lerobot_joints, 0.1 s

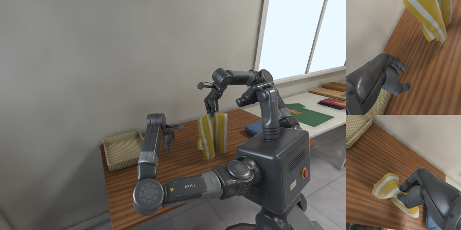R joints 152 11 -87 92 112 -105 102, 397 21 297, -19 7 -98, 92 -34 -21, 0, tips 16 31 123, 21 46 124, 4 45 124, -13 47 121, -28 49 109. L joints 114 73 -70 113 111 -78 -9, 453 264 174, 0 0 -100, -60 80 0, 34, tips 15 -22 124, 21 -71 125, 4 -71 125, -13 -72 122, -27 -74 109. Torso joints 129. Base. Camera -189 686 701, 74 -53 -41, -59 -80 -5
{"right_j1.pos": 151.8, "right_j2.pos": 10.7, "right_j3.pos": -86.5, "right_j4.pos": 92.1, "right_j5.pos": 112.4, "right_j6.pos": -104.9, "right_j7.pos": 101.9, "right_grip.pos": 0, "right_thumb_x.pos": 15.7, "right_thumb_y.pos": 31.3, "right_thumb_z.pos": 123.3, "right_index_x.pos": 21.0, "right_index_y.pos": 46.2, "right_index_z.pos": 124.2, "right_middle_x.pos": 4.0, "right_middle_y.pos": 45.1, "right_middle_z.pos": 124.2, "right_ring_x.pos": -12.8, "right_ring_y.pos": 47.2, "right_ring_z.pos": 121.2, "right_little_x.pos": -27.8, "right_little_y.pos": 49.4, "right_little_z.pos": 109.0, "left_j1.pos": 114.1, "left_j2.pos": 73.5, "left_j3.pos": -70.4, "left_j4.pos": 113.2, "left_j5.pos": 110.7, "left_j6.pos": -78.4, "left_j7.pos": -8.9, "left_grip.pos": 36, "left_thumb_x.pos": 15.2, "left_thumb_y.pos": -21.9, "left_thumb_z.pos": 124.2, "left_index_x.pos": 20.8, "left_index_y.pos": -71.4, "left_index_z.pos": 125.3, "left_middle_x.pos": 4.4, "left_middle_y.pos": -71.1, "left_middle_z.pos": 124.9, "left_ring_x.pos": -12.7, "left_ring_y.pos": -72.1, "left_ring_z.pos": 121.6, "left_little_x.pos": -27.4, "left_little_y.pos": -73.9, "left_little_z.pos": 109.4, "t1.pos": 128.7, "forward.pos": 0.0, "left.pos": 0.0, "turn_left.pos": 0.0}

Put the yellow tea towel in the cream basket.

{"right_j1.pos": 151.7, "right_j2.pos": 10.5, "right_j3.pos": -86.6, "right_j4.pos": 91.9, "right_j5.pos": 112.4, "right_j6.pos": -105.0, "right_j7.pos": 101.8, "right_grip.pos": 0, "right_thumb_x.pos": 20.7, "right_thumb_y.pos": 71.0, "right_thumb_z.pos": 102.4, "right_index_x.pos": 17.6, "right_index_y.pos": 24.3, "right_index_z.pos": 111.9, "right_middle_x.pos": 5.4, "right_middle_y.pos": 35.4, "right_middle_z.pos": 118.0, "right_ring_x.pos": -12.8, "right_ring_y.pos": 47.4, "right_ring_z.pos": 121.6, "right_little_x.pos": -27.7, "right_little_y.pos": 50.2, "right_little_z.pos": 109.0, "left_j1.pos": 114.0, "left_j2.pos": 73.6, "left_j3.pos": -70.4, "left_j4.pos": 113.1, "left_j5.pos": 110.7, "left_j6.pos": -78.3, "left_j7.pos": -9.0, "left_grip.pos": 36, "left_thumb_x.pos": 15.0, "left_thumb_y.pos": -21.5, "left_thumb_z.pos": 124.0, "left_index_x.pos": 20.8, "left_index_y.pos": -71.3, "left_index_z.pos": 125.3, "left_middle_x.pos": 4.4, "left_middle_y.pos": -71.0, "left_middle_z.pos": 124.9, "left_ring_x.pos": -12.6, "left_ring_y.pos": -72.1, "left_ring_z.pos": 122.0, "left_little_x.pos": -27.7, "left_little_y.pos": -73.5, "left_little_z.pos": 109.0, "t1.pos": 128.7, "forward.pos": 6.8, "left.pos": 29.0, "turn_left.pos": 0.8}
